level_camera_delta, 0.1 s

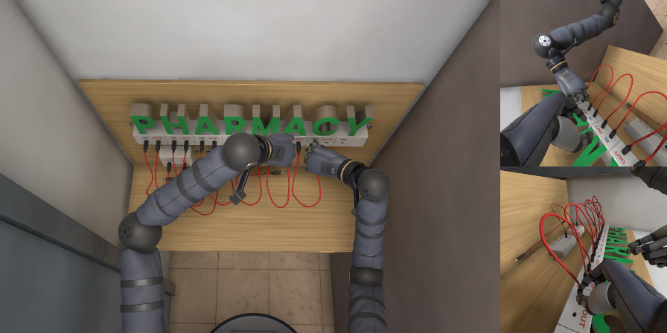R 181 985 458, -1 60 80, -100 0 -1, 0, tips 13 37 124, 17 58 126, 7 45 63, -10 43 56, -22 42 51. L 52 887 414, -15 80 58, -96 -25 10, 10, tips 15 -29 124, 15 -65 125, 7 -44 74, -10 -40 66, -21 -39 60. Base. Camera 1287, 0 92 39, 100 0 0

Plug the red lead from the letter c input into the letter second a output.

R499501504500500500501t504523490i503477490m500500500r500500500l500500500 L500501501500500500499t500500500i500500500m500500500r500500499l500500500 B500500500
